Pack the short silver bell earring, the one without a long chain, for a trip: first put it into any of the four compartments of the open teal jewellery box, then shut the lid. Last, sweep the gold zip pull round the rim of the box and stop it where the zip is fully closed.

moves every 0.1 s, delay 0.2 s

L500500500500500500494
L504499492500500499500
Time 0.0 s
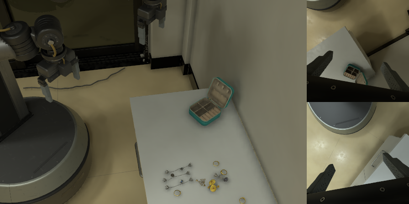C548 R436698441500600500558500581110e361646419 L505694507500600500558500582110e429648516

L510497478499499498483
L516496463498499496500
L521495451497499495490
L525494444496499494500
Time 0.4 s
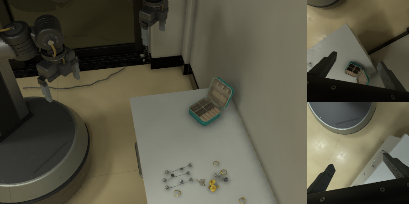C548 R436698441500600500558500581110e361646419 L507694503501600500557500582093e430648515

L526493442496498494489
L526493442496498494500
L526493441496498494490
L526494441496498494500
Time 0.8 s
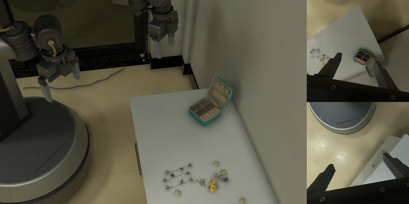C548 R436698441500600500558500581110e361646419 L516692482509600495556499583072e438646509

L526494441496499494489
L526493441496499494500
L525493441496499494490
L525493441495498494500
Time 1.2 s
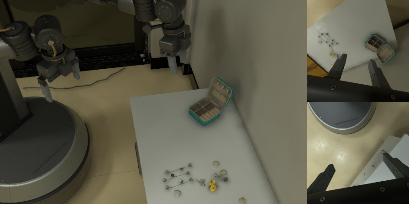C548 R436698441500600500558500581110e361646419 L528689455518598490553499585050e450641500

L525493441495498494489
L526493441496498494500
L525493442496499494495
L522494450496499495500
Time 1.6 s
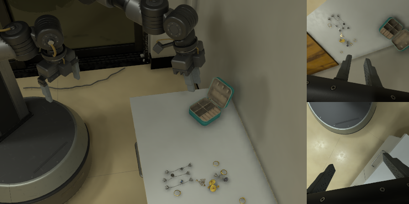C548 R436698441500600500558500581110e361646419 L539686431526596486551499586029e460632486

L517495459497499496500
L511496474498499497500
hold
hold
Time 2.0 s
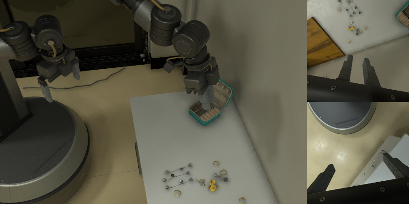C548 R436698441500600500558500581110e361646418 L547684412532593483549499587024e470616471

L500500500
hold
hold
hold
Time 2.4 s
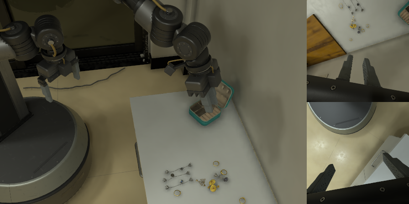C548 R436698441500600500558500581110e361646419 L548684411533593482549500587024e472612469

R500502500 L499503500e499503500
R500507500e500507500 L499507500e499508500
R500512500e500513500 L500512500e500513500
R500517500e500518500 L501516500e500518500
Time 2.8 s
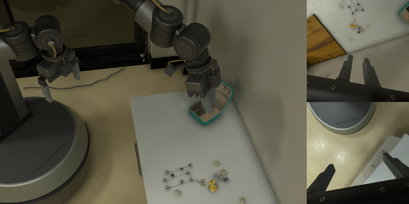C548 R436698441500600500558500581110e361646419 L547685411533593482549500587024e472613469

R500521500e500521500 L500521500e500521500
R500525500e500522500 L500526500e501521499
R500528500e500523500 L500528500e502519499
R500527500e500522500 L500526500e502520499
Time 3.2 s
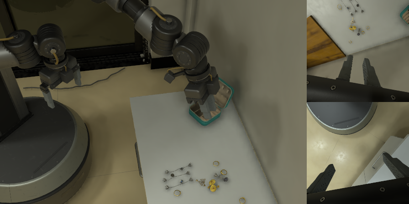C548 R436706441500600500558500581110e361653419 L547692411533593482549500587024e472619469

R500524500e500522500 L500523500e501521500
R500521500e499522500 L500522500e500521500
R499520500e500522500 L500520500e500522500
R500521500e500522500 L500521500e500522500
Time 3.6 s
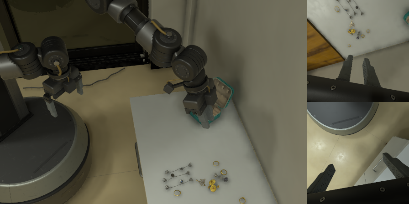C548 R436717441500600500558500581110e361662419 L547703411533593482549500587024e473627468

R500521500e500522500 L500521500e499523500
R500522500e500522500 L500522500e500522500
R500521500e500522500 L500521500e500522500
R500522500e500522500 L500522500e500521500
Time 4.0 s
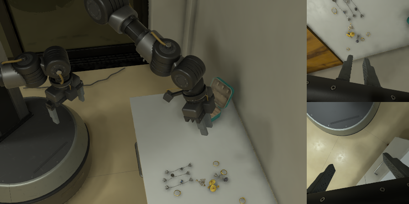C548 R436725441500600500558500581110e361671419 L548712411533593482549500587024e472636468

R500521500e500522500 L500521500e500522500
R500522500e500522500 L500522500e500522500
R500521500e500522500 L500521500e500523501
R500521500e500522500 L500521500e500523500
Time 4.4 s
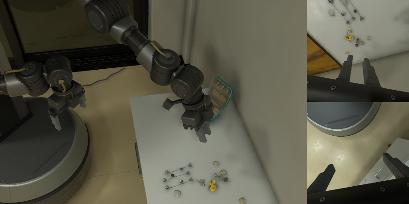C548 R436734441500600500558500581110e361680419 L548721411533593482549500587024e473645468

R500521500e500522500 L500521500e500523500
R500523500e500522500 L500523500e500522500
R500522500e500522500 L500522500e500522500
R500522500e500522500 L500522500e500523500
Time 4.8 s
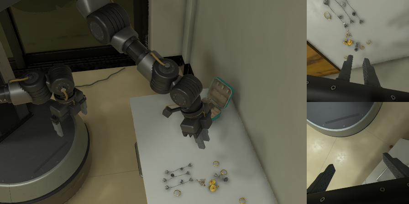C548 R436743441500600500558500581110e361689419 L548730411533593482549500587024e472654468

R500522500e500522500 L500522500e500523500
R500523500e500522500 L500523500e500522500
R500522500e500522500 L500522500e500522500
R500519500e500522500 L500519500e499524501
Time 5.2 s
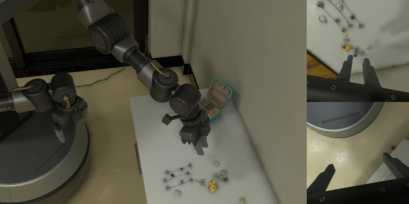C548 R436752441500600500558500581110e361698419 L548739411533593482549500587024e473663468

R500515500e500522500 L500515500e497526502
R500510500e500516500 L500510500e498519501
R500505500 L500505500e499509500
R500502500
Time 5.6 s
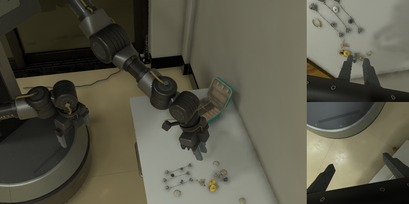C548 R436759441500600500558500581110e361707419 L548746411533593482549500587024e472673469

L499501500
hold
hold
hold
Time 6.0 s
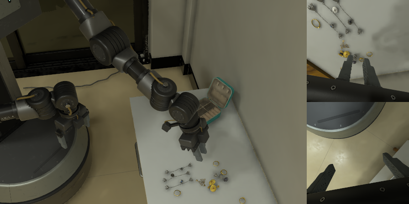C548 R436760441500600500558500581110e361709419 L548747411533593482549500587024e472676469

hold
R499502500
R500504500e500504500 L500499500e499506502
R500507500e500507500 Le498511502
R500509500e500510500 Le497515503
R500511500e500512500 Le498516502
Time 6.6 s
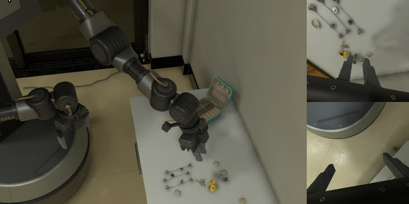C548 R436761441500600500558500581110e361710419 L547747411533593482549500587024e472676469

R500514500e500514500 Le498518502
R500516500e500517500 Le498520502
R500518500e500518500 Le498522502
R500520500e500520500 Le499523502
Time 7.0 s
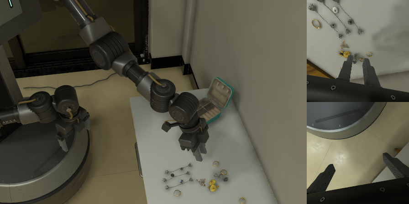C548 R436766441500600500558500581110e361715419 L547747411533593482549500587024e471683470

R500521500e500521500 Le500523502
R500522500e500522500 Le501523502
R500522500e500522500 Le501522501
R500523500e500522500 Le501521500
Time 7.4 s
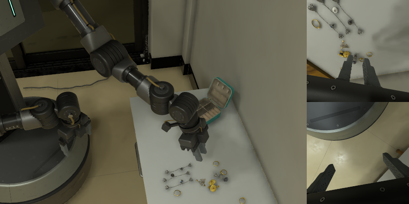C548 R436774441500600500558500581110e361723419 L547747411533593482549500587024e470692471

R500523500e500522500 Le502520500
R500524500e500522500 Le503520500
R500523500e500522500 Le503519500
R500522500e500522500 Le503519500
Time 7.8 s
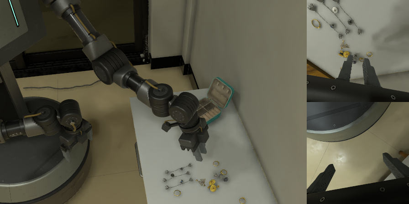C548 R436783441500600500558500581110e361732419 L547747411533593482549500587024e471701471

R500520500e500522500 Le504518500
R500519500e500522500 Le504518499
R500518500e500520500 Le504516499
R500516500e500517500 Le503513499
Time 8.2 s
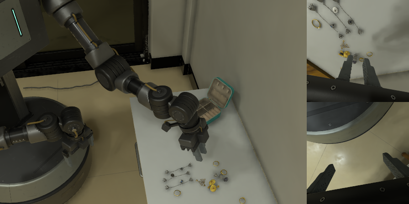C548 R436793441500600500558500581110e361741419 L547747411533593482549500587024e472709471

R500513500e500514500 Le503510499
R500511500e500511500 L500501500e502508500
R500509500e500509500 Le502507500
R500507500e500506500
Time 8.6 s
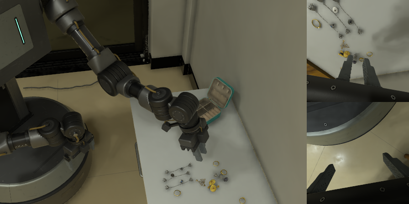C548 R436799441500600500558500581110e361748419 L547747411533593482549500587024e473715471

Re500504500
hold
hold
hold
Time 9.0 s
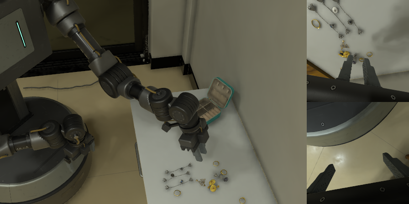C548 R436802441500600500558500581110e361751419 L548747411533593482549500587024e474717471

L508507496500500500497
L515514492500499500496
R500501500 L519518489
L520518489
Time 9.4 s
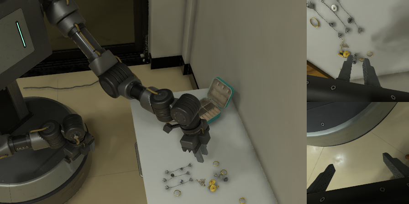C548 R436802441500600500558500581110e361751419 L550749410533593482549500587020e474716470

L520517489499499500500
L517515490
L509509494
L503503498500500499497
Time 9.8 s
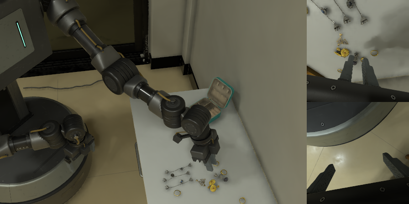C548 R436802441500600500558500581110e361751419 L558756405532593482548500588020e479706465

hold
hold
hold
hold
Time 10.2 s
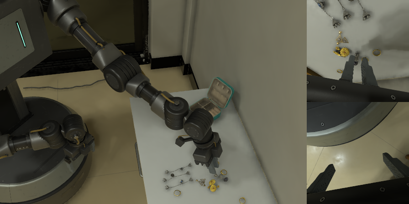C548 R436802441500600500558500581110e361751419 L559758404533593482548500588017e481701463

hold
L502504499
L503509498
L502511499
L500511500
L500510500
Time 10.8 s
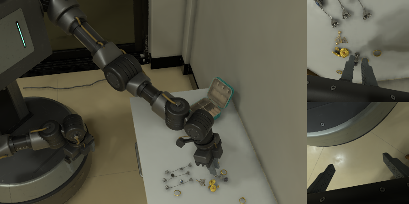C548 R436802441500600500558500581110e361751419 L560759404533593482548500588017e482698462

L500510500
L500507500
hold
hold
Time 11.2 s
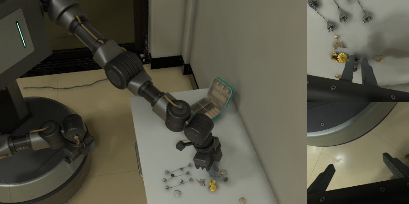C548 R436802441500600500558500581110e361751419 L560763404533593482548500588017e483695461

hold
L499500500500500500497
hold
hold
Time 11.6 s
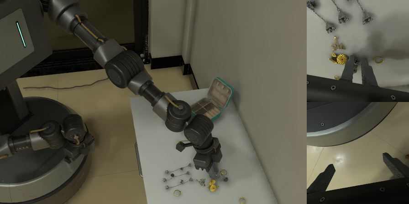C548 R436802441500600500558500581110e361751419 L560764404533593482548500588017e483694461

L500500500500500500497
hold
L500500500500500501497
hold
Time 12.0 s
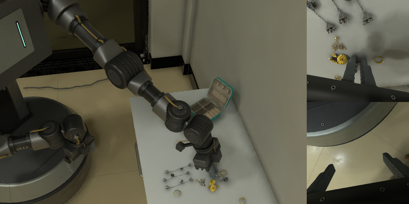C548 R436802441500600500558500581110e361751419 L560764404533593482548500588012e483695461

L500500500500500500500
hold
hold
hold
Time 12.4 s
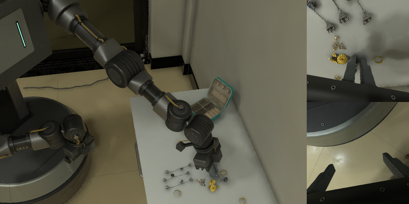C548 R436802441500600500558500581110e361751419 L560764404533593482548500588011e483694461

L500489500
L500478500
L500470500
L500470500
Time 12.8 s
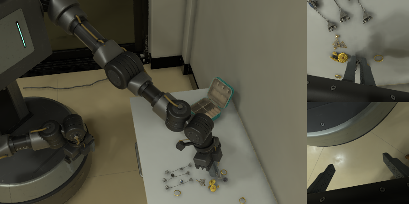C548 R436802441500600500558500581110e361751419 L560762404533593482548500588011e483695461

L500471500500500500497
L500474500
L500483500
L500493500500500500497
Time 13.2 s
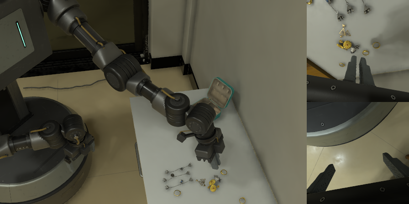C548 R436802441500600500558500581110e361751419 L560750404533593482548500588008e481699462

hold
hold
hold
L500500501500509500507
L500500502499519500508
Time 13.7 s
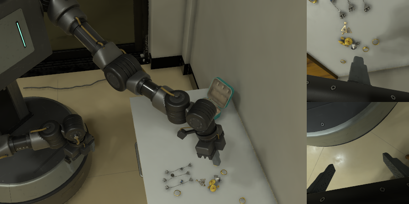C548 R436802441500600500558500581110e361751419 L560747404533593482548500588000e481699463

L501501503499523500500
L501500501498523500508
L501500501498523499500
L501500502498523498504
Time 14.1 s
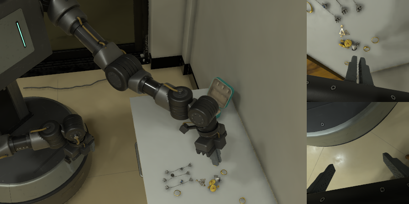C548 R436802441500600500558500581110e361751419 L560747405529593476562501579006e482701465

L501501503497524497500
L500500502496523497503
L500500502496523496500
L500500502496522496503
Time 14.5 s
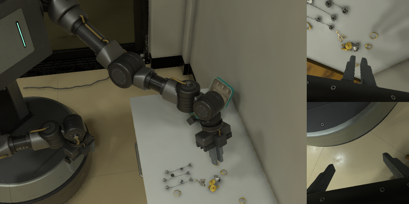C548 R436802441500600500558500581110e361751419 L560747405521591464586501551013e484701468

L501501502495522495500
L501501501495521495500
L500500501497513497500
L500499501498505499500
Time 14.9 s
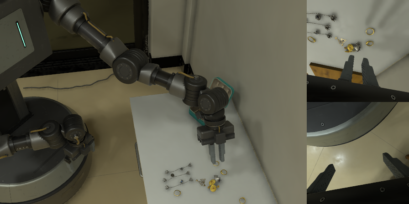C548 R436802441500600500558500581110e361751419 L560747406513587453598497521019e488699471

L499500500
L500500500500500500500
hold
hold
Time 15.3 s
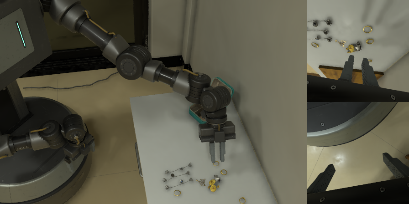C548 R436802441500600500558500581110e361751419 L560747406509586449599495509019e490697473

R500502500 L500503500
R500509500e500509500 L500509500e499510500
R500517500e500518500 L500517500e499520500
R500522500e500524500 L500523500e499525500
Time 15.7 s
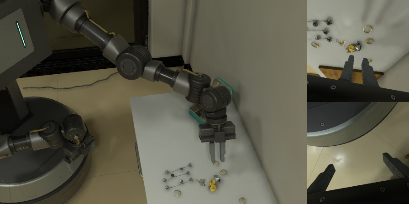C548 R436802441500600500558500581110e361751419 L560748406509586449599495509019e490697473

R500521500e500522500 L500521500e500522500
R500515500e500516500 L500514500e500516500
hold
hold
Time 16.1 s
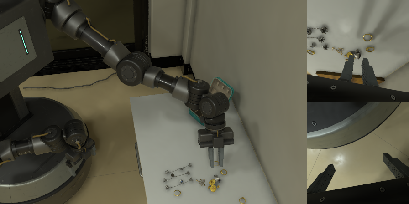C548 R436810441500600500558500581110e361759419 L560756406509586449599495509019e490705473

hold
hold
L499507496498500501500
L499513493496500501500
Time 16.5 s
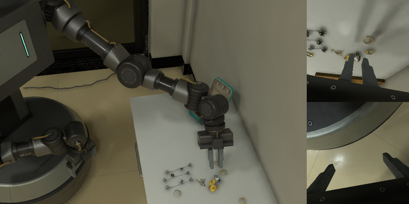C548 R436812441500600500558500581110e361761419 L561757406509586449599495509019e490707473

L500515492496501501500
L501513493497501501500
L501509495
L500508496
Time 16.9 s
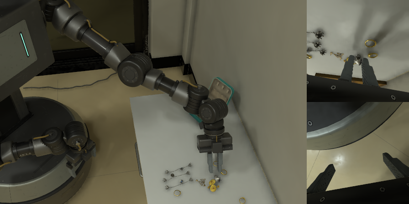C548 R436812441500600500558500581110e361761419 L560762404508584446600496509019e491705474

L500506498
hold
hold
hold
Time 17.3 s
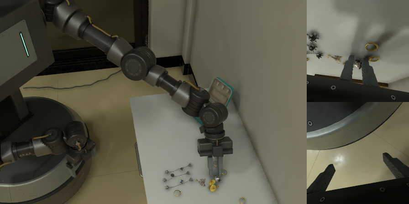C548 R436812441500600500558500581110e361761419 L561764403507583445600497509019e494699474

L500502498e496503498
L500501497e495503496
Le496502496
L499501497
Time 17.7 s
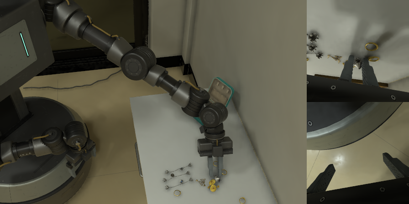C548 R436812441500600500558500581110e361761419 L561764403507583445600497509019e494699473

hold
hold
L500501499
L500501499500499500497
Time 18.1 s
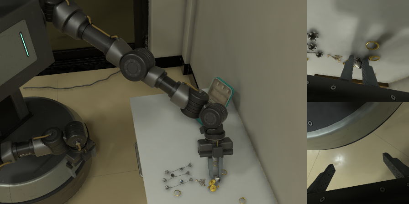C548 R436812441500600500558500581110e361761419 L561764402507583445600497509019e493699472

hold
hold
L500501500499500500497
hold
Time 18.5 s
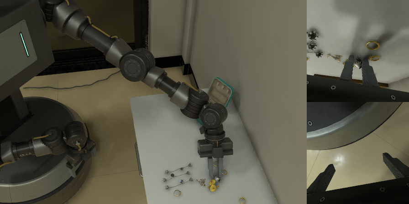C548 R436812441500600500558500581110e361761419 L561764402507583445600497509017e493699472

L500501500500500500497
hold
L500501500500500500497
hold
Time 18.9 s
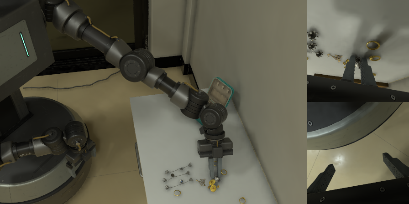C548 R436812441500600500558500581110e361761419 L560764402507583444600497509013e493699472

hold
L500495502
L501489505
L500483509
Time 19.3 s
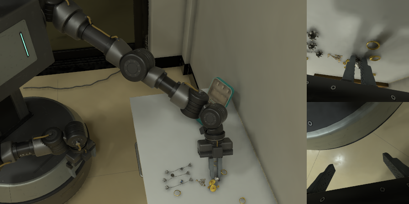C548 R436812441500600500558500581110e361761419 L560764402507583444600497509013e493699472

L500480511
L498478511
L496475510
L494475509
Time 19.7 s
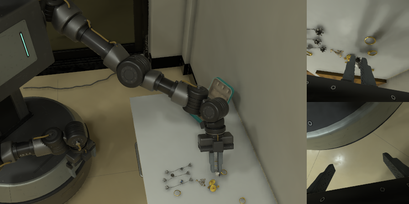C548 R436812441500600500558500581110e361761419 L561759405507583445600497509013e490707472

L495477507
L497486505
L499494501
L500499500
